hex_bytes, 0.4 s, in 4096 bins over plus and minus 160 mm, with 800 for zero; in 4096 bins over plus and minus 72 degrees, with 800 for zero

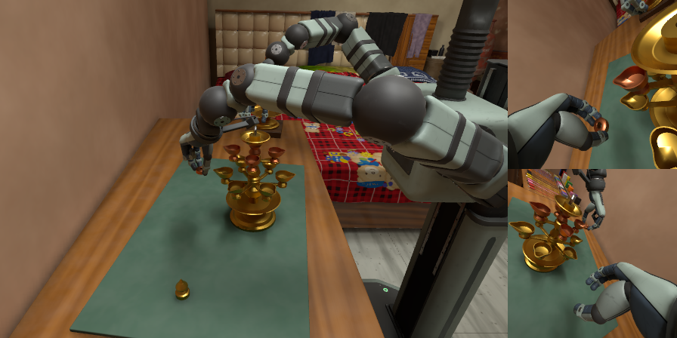R 16 339 871, 9 99 -12, -83 1 -56, 35, tips 13 16 104, 20 63 105, 5 63 105, -8 34 55. L -114 360 628, 0 100 2, 67 1 -75, 18, tips 12 -23 105, 20 -54 106, 5 -53 105, -8 -36 48. Base. Camera 547, 1 50 87, 100 -2 0

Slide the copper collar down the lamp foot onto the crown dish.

8048027FF800800800902800800800800800800800800800800800800A4C9894737F9808784F59800800800800800800800800800800800800800800800
